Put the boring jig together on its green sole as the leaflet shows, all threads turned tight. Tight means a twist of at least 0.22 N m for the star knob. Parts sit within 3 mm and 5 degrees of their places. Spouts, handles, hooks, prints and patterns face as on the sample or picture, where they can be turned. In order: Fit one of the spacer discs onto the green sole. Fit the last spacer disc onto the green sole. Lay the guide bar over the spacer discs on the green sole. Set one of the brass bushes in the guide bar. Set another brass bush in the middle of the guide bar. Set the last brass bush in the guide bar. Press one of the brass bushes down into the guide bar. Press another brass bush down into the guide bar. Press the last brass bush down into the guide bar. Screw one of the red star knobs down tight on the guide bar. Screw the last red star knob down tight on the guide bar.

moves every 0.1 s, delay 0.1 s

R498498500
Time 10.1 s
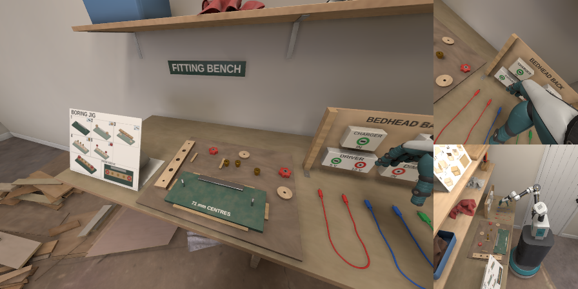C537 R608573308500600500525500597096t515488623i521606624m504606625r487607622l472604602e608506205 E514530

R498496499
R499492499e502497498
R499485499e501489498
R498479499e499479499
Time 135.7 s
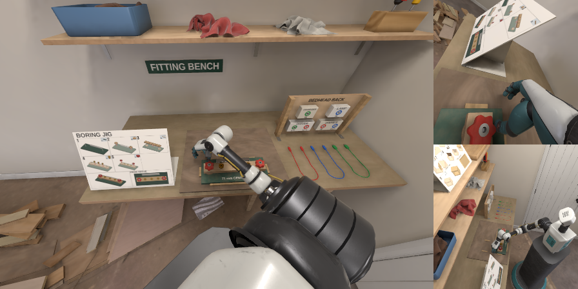C547 R485655370500600501409500542057t511515624i524587625m506587625r490540566l478540559e560621300 E458546

R491499464t505490500
R475498474t510496501
R465498490t512504501
R466498511t507508501
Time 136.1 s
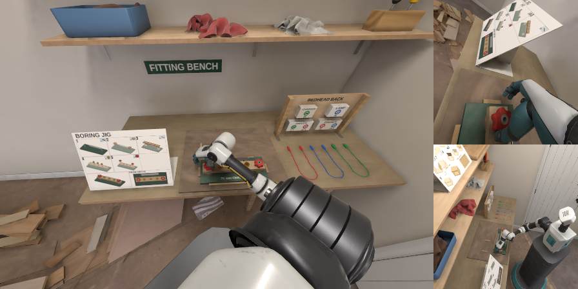C547 R483655360500600501409500542075t512497624i524587625m506587625r490540566l478540559e557625294 E458546

R478499527t501510500
R499499534t498509500
R517500531t494506500
R529500516t492501500
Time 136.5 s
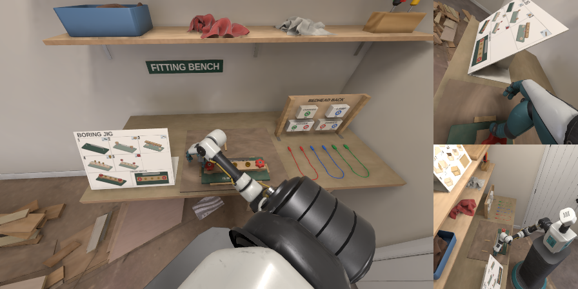C547 R477655369500600500409500542061t523511624i524587625m506587625r490540566l478540559e548626300 E458546

R533500498t492496500
R524499478t495492500
R512499468t499490500
R502498473t505490501
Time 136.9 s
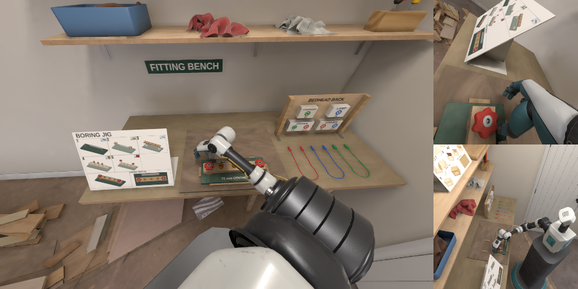C547 R486656367500600501409500542062t506510623i524587625m506587625r490540566l478540559e562621298 E458546

Rt510496501
Rt510500501
Rt507504501
Rt505505501
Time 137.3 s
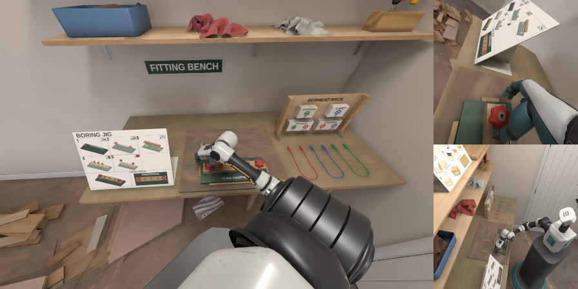C547 R487655363500600501409500542072t515500624i524587625m506587625r490540566l478540559e563622298 E458546

R495500496t503507501
R486500488t502508501
R477499487t501509500
R472499493t500510500
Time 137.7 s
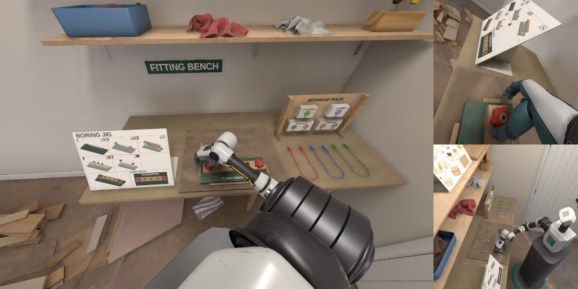C547 R484656360500600500409500542072t518500624i524587625m506587625r490540566l478540559e557626294 E458546

R478497496t499510500
R492495491t497509500
R509494489t497501500
R524496493t498497500
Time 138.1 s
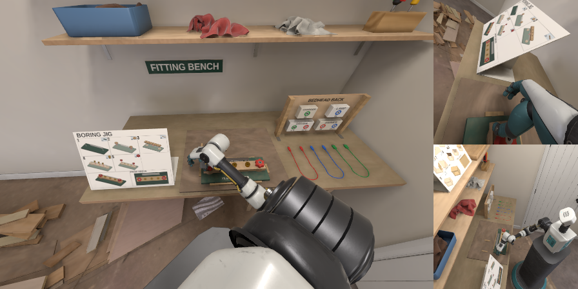C547 R479655357500600501409500542061t517511624i524587625m506587625r490540566l478540559e554628291 E458546

R529500503
R528505513t499497500
R520507515
R509504509
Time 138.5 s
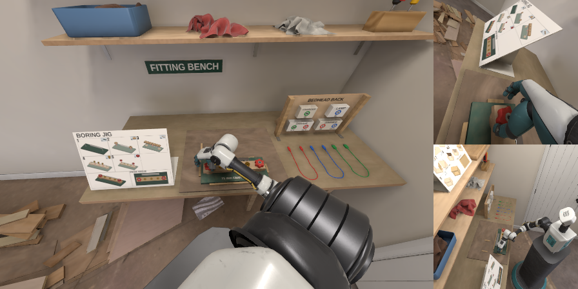C547 R488655359500600501409500542065t515507624i524587625m506587625r490540566l478540559e566621295 E458546

hold
hold
hold
hold
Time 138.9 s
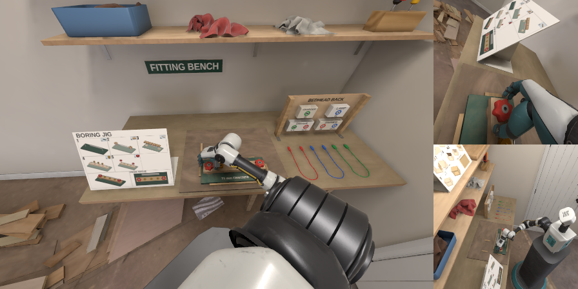C547 R490657361500600501409500542065t515507624i524587625m506587625r490540566l478540559e570618297 E458546

hold
R499499500
R499499501
hold
hold
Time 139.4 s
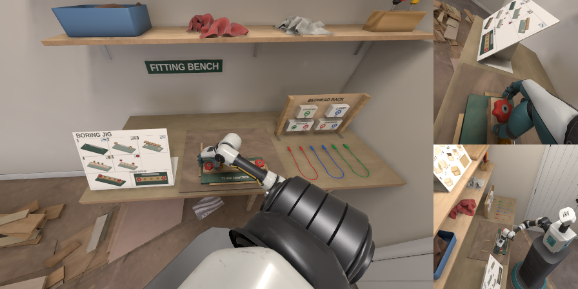C547 R490657361500600501409500542065t515507624i524587625m506587625r490540566l478540559e569618297 E458546

R499499499
hold
Rt500505500i500495500m500495500
hold
R499498500t500505500i500495500m500495500
Rt500504500i500495500m500495500
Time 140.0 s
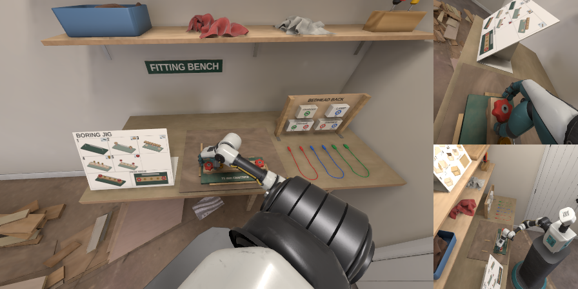C547 R490657361500600501409500542056t515511624i524582625m506582625r490540566l478540559e569618297 E458546

Rt500504500i500495500m500495500
Rt500504500i500495500m500495500
Rt500504500i500495500m500495500
Rt500499500i500495500m500495500
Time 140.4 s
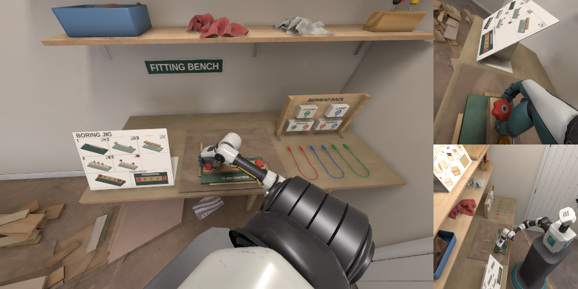C547 R490657361500600501409500542046t515515624i524576625m506576625r490540566l478540559e569618297 E458546

Ri500495500m500495500
Rt500501500i500499500m500499500
R499499499t501514498i499494499m500495498r500500499l501500499
Rt502528494i498488497m500489496r500500497l501500498
Rt503537490i498482495m500484494l501500497
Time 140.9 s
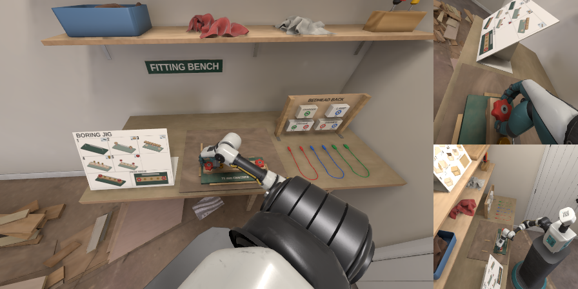C547 R490657361500600501409500542043t515516624i524573625m506573625r490540566l479540559e570618297 E458546

Rt503535490r500500497
Rt503536489i498481495m499482494r500500497l501500498
Rr500500497l501500498
Rr500500497l500500498
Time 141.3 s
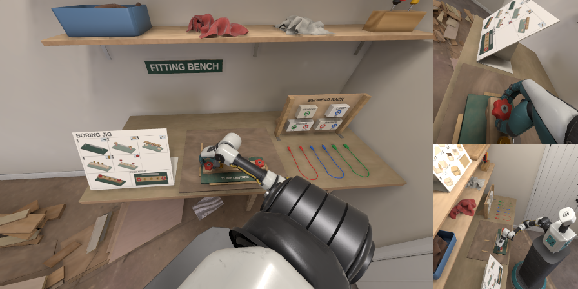C547 R490657361500600501409500542040t515517624i524573625m506572625r490540562l479540556e569618297 E458546

hold
Rr500501497l500500498
hold
R499499499
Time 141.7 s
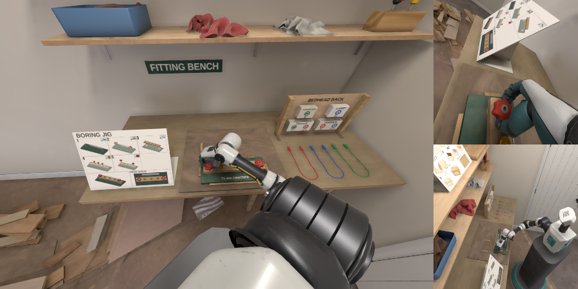C547 R490657361500600501409500542040t515517624i524573625m505572625r490541558l479540553e569618297 E458546

Rr500501498l500501499
R499500499500502500500
R498499499500509500500
R499499499500518500500t503535489r499501499l500501499
R498499500500523500500
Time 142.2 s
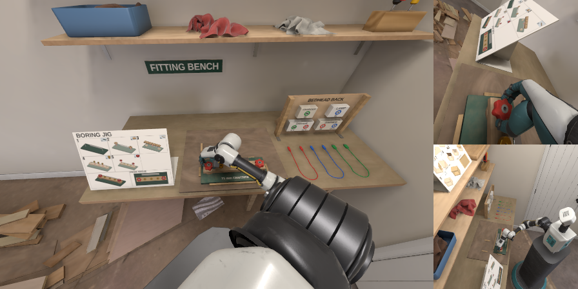C547 R490657361500600500411500546040t515517624i524573625m505572625r490542557l478541552e569619296 E458546

R499500500500525500500
R498499500500525500500
R499499499500525500500
R499499500500525500500
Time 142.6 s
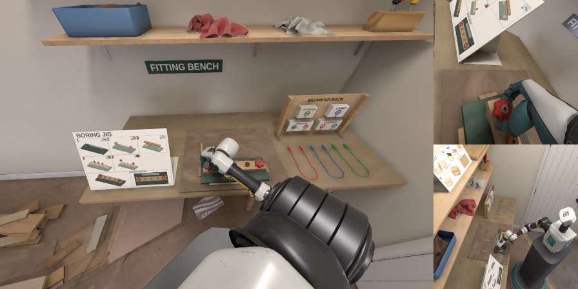C547 R490657361500600500434500575040t512517624i525572625m505572625r489542556l478542551e559628286 E458546

R499499500500525500500
R498499500500525499500t508536489r500501500
R498499499500525499500
R499499499500525499500
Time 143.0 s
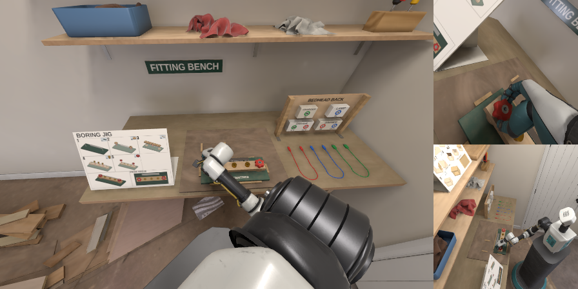C547 R490657361500600500462500593040t511517624i525572625m505572625r490543556l478542551e546633279 E458546

R499499500500525500500
R499499499500525500500t511536489i496482495
R499499499500524499500
R499499499500519499500t513536489
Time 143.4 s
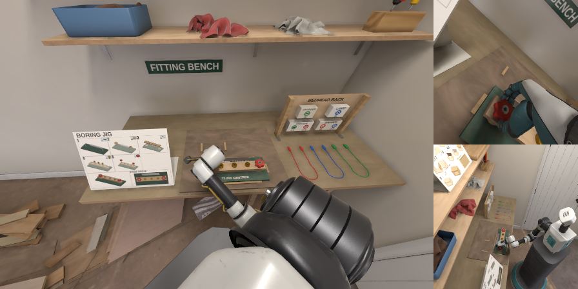C547 R491657361499600500495500600039t509518624i525572625m505572625r490543556l478542551e534636275 E458546

R499499499500514499500
R499499499500498500500t516536489i497481495
hold
Rt517536489
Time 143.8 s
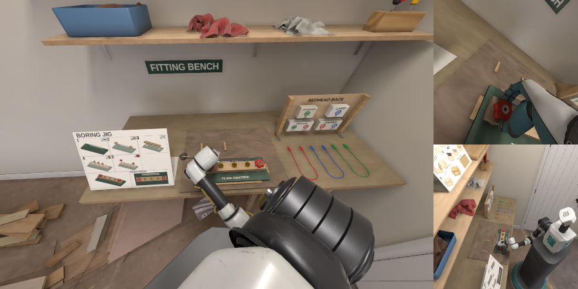C547 R491657361500600500503500600039t510518624i524572625m505572625r490543556l478542551e533636274 E458546

hold
hold
R497498499t512528493i497485496m500488496
Rt504510499i499495499m500496499
R497497499t500499500i500501500m500501500
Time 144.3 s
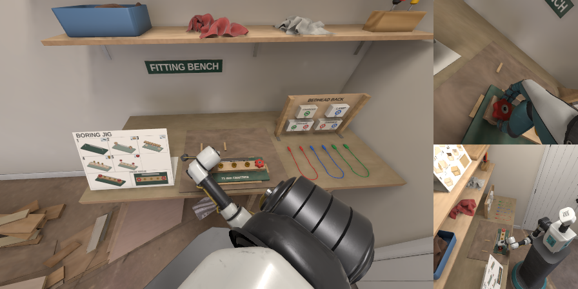C547 R491657361500600500502500600040t510517624i524573625m505572625r490543556l478542551e533636274 E458546

R498495499t500497500i500503500m500503500
R498490499t501495500i500505500m500504500
R499484500t503485500i500516500m500516500r500498503l501498502
R500480500t503488500i500514500m501518499r501497504l501498505
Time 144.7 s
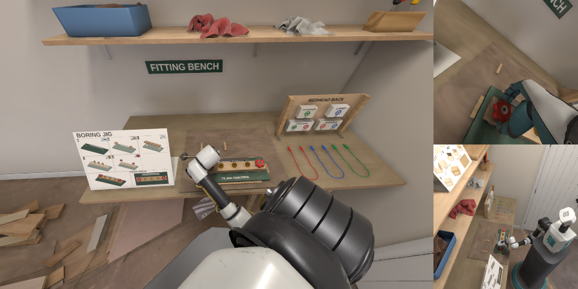C547 R490653361500600500502500600055t511510624i524581626m505580626r490542557l478541551e532636275 E458546

R500477500t503493500i500509500m501511500r500500505l500499504
R499471499m501502500r500500503l500499503
R499467499t501501500m500498500r500500502l500500502
R499468499t501501500r500500502
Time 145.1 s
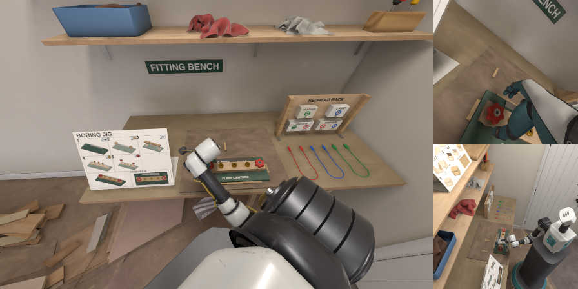C547 R491643361500600500502500600072t514503624i524590626m506590625r490541562l478539556e529635280 E458546

R499472499m500499500r500500502l501500502
R499479499r500500502
R499486499r500500502l500500502
Rr500500502l500500502
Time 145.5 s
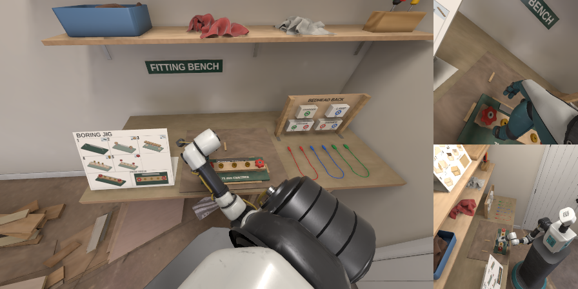C547 R491635361500600500502500600071t515504624i524590626m506589625r490541564l479539558e527634284 E458546

hold
Rr500499501
hold
hold
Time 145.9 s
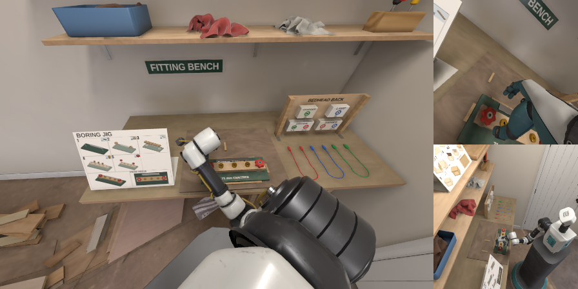C547 R491634361500600500502500600071t515504624i524590626m506589625r490540566l478539560e526634284 E458546

hold
hold
hold
hold
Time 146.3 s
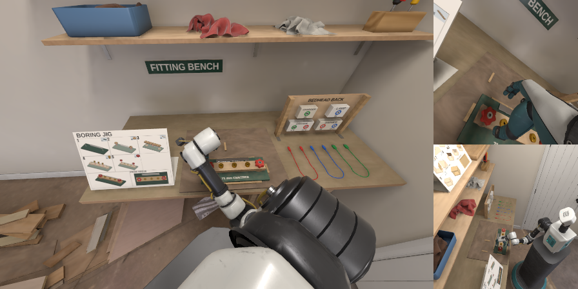C547 R491634361500600500502500600071t515504624i524590626m506589625r490540566l478539560e526634284 E458546

done
